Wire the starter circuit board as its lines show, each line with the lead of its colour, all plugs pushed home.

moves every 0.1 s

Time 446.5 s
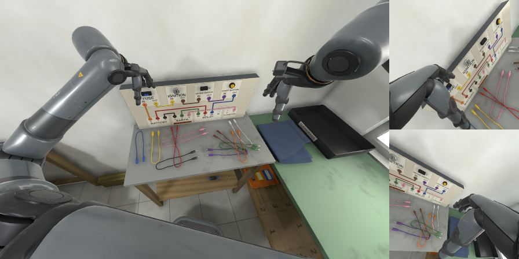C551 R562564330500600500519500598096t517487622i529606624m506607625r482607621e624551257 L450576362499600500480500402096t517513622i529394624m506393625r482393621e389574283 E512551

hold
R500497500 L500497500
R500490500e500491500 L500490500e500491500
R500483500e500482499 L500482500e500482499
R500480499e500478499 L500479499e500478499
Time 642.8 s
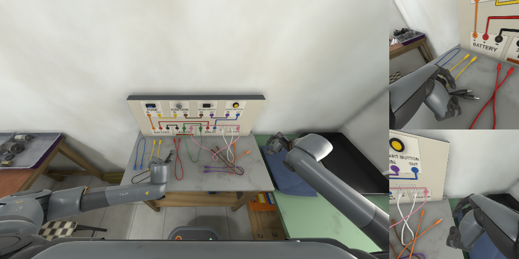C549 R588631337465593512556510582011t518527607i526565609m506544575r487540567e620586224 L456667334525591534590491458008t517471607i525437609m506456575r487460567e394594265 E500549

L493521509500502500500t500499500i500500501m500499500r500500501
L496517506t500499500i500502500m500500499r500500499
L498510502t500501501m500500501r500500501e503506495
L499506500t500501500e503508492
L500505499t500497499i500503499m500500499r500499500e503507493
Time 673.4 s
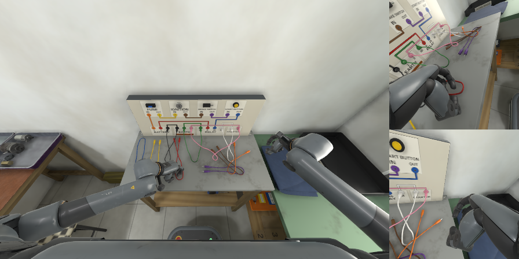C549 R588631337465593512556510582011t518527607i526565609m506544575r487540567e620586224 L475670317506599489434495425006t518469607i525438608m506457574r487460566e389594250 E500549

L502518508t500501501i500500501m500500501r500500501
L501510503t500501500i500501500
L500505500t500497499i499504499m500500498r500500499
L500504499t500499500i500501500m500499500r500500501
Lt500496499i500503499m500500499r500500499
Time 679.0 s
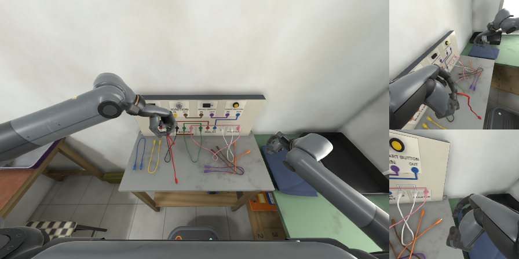C549 R588631337465593512556510582011t518527607i526565609m506544575r487540567e620586224 L475592326517593468434487426000t518462608i524449609m506456567r487458560e380557268 E500549

hold
hold
hold
hold
hold
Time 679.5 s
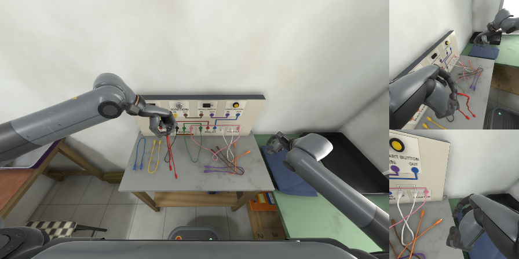C549 R588631337465593512556510582011t518527607i526565609m506544575r487540567e620586224 L475592326517593468433487427000t518462608i524449609m506456567r487458560e380558268 E500549

hold
hold
hold
hold
hold
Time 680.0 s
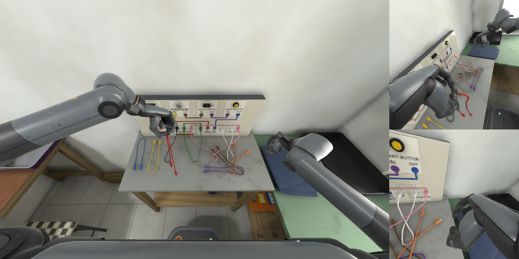C549 R588631337465593512556510582011t518527607i526565609m506544575r487540567e620586224 L475592326517593468433487427000t518462608i524449609m506456567r487458560e380558268 E500549

hold
hold
hold
hold
hold
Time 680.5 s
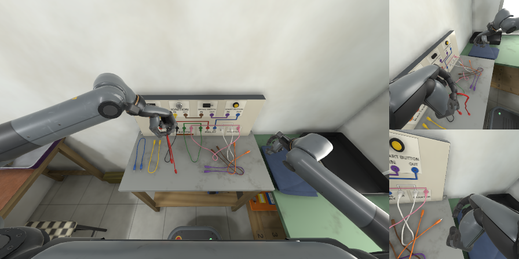C549 R588631337465593512556510582011t518527607i526565609m506544575r487540567e620586224 L475592326517593468433487427000t518462608i524449609m506456567r487458560e380558268 E500549

hold
hold
hold
hold
hold
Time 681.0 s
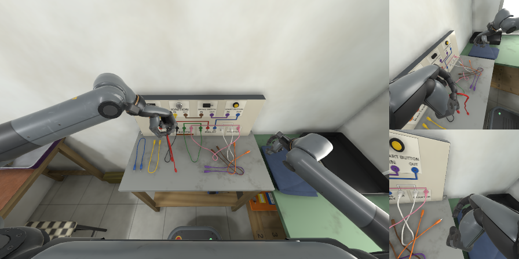C549 R588631337465593512556510582011t518527607i526565609m506544575r487540567e620586224 L475592326517593468433487427000t518462608i524449609m506456567r487458560e380558268 E500549

hold
hold
hold
hold
hold
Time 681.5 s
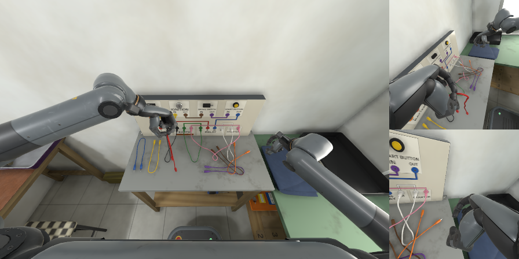C549 R588631337465593512556510582011t518527607i526565609m506544575r487540567e620586224 L475592326517593468433487427000t518462608i524449609m506456567r487458560e380558268 E500549

hold
hold
hold
hold
hold
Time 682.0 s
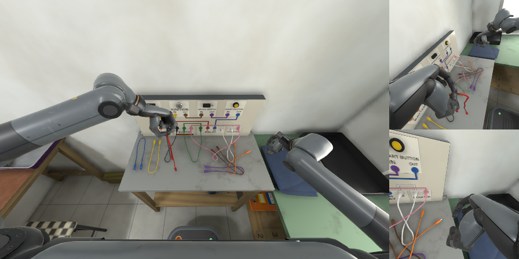C549 R588631337465593512556510582011t518527607i526565609m506544575r487540567e620586224 L475592326517593468433487427000t518462608i524449609m506456567r487458560e380558268 E500549

hold
hold
L501500499500503500500
L503500499500507499500
L504501500501511499500
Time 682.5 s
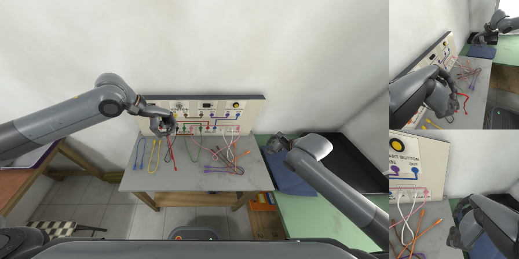C549 R588631337465593512556510582011t518527607i526565609m506544575r487540567e620586224 L476592325516593467430487430000t518462608i524449609m506456567r487458560e381558269 E500549

L505501499501514500500
L506501498500518500500
L508502498500521500500
L509502498500525500500
L510502498500528500500
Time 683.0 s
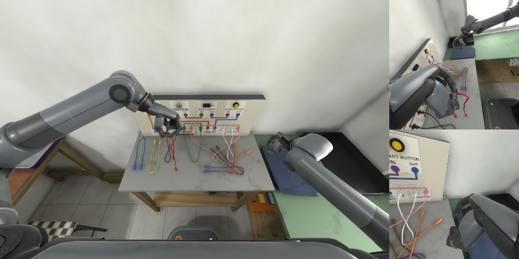C549 R588631337465593512556510582011t518527607i526565609m506544575r487540567e620586224 L479593324503593464409488460000t518462608i524449609m506456567r487458560e387564279 E500549

L510502498500526500500
L508503497500523500500t500496498i500504498
L500507497501519500500t500497498i500503498m500500499r500500499
L492513497500516500500t500497499
L482519498500512500500m500501500
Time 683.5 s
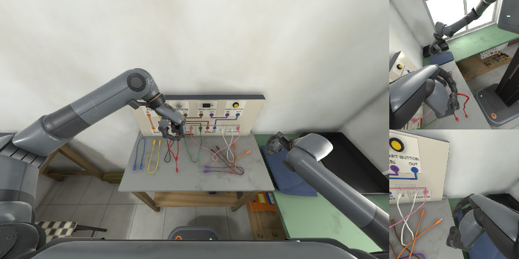C549 R588631337465593512556510582011t518527607i526565609m506544575r487540567e620586224 L480597323488593466401488501000t518462608i524449609m506456567r487458559e394568287 E500549

L474523498500509499500m500500501r500500501
L464523498500506500500e484499481
L457523499500503500500
L455526499500502500500
L457529498500502500500
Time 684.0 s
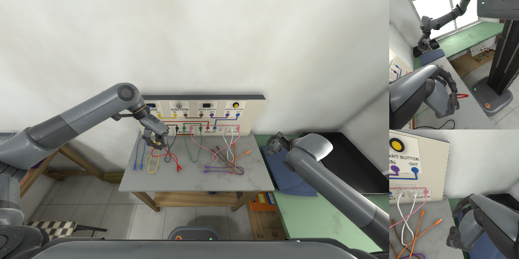C549 R588631337465593512556510582011t518527607i526565609m506544575r487540567e620586224 L460610322485593467401489511000t518462608i524449609m506456567r487458560e387569276 E500549

L460532498500502501500
L463534499500502501500
L465536499
L466538499501502500500
L468540499
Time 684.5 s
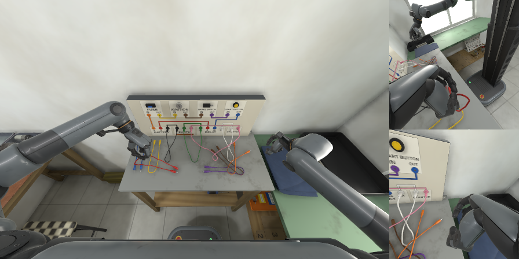C549 R588631337465593512556510582011t518527607i526565609m506544575r487540567e620586224 L439630321484593468402489515000t518462608i524449609m506456567r487458560e382571267 E500549

L470542499500501501500
L473543499500501501500t500497498e502509497
L475544499t500496498i500504498m500500499r500500499
L477546499501502500500t500495498m500500498r500499498
L480545499i500505497m500500497
